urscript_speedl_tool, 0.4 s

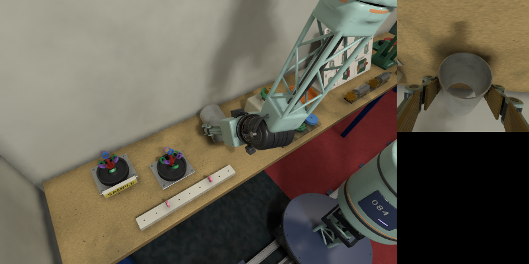R 113 667 575, -27 71 66, -92 0 -38, 87. Camera 718, 4 78 63, 100 -5 0

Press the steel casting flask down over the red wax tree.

speedl(in_tool([-0.089, 0.077, -0.137, -0.09, 0.04, 0.90]), a=5)
rq_move(145)
